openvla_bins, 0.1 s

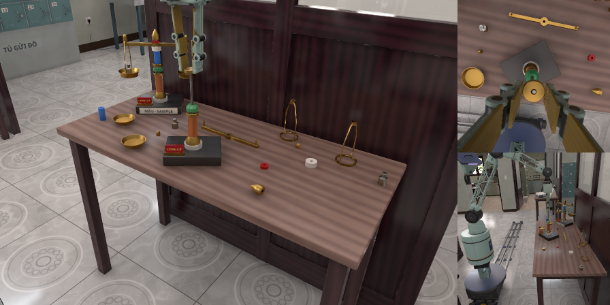R -110 -256 1033, 2 88 48, 83 25 -49, 37. Base. Camera 1365, 2 -86 -50

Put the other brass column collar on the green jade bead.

129 129 129 131 127 129 48 128 128 128
